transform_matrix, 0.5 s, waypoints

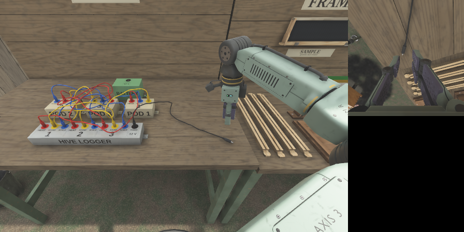R 686 -209 120, -6 -13 -99, 93 -37 0, 26. Base. Head 0 40. Camera 241 0 502, 77 0 -64, 0 -100 0
matrix: 0.362 0.930 -0.057 0.686 0.921 -0.366 -0.132 -0.209 -0.144 -0.005 -0.990 0.120; gripper: 0.026
base: 0.000 0.000 0.000
head: 0.000 0.700

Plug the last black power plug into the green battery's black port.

matrix: 0.517 0.851 -0.089 0.684 0.839 -0.525 -0.146 -0.213 -0.171 0.001 -0.985 0.087
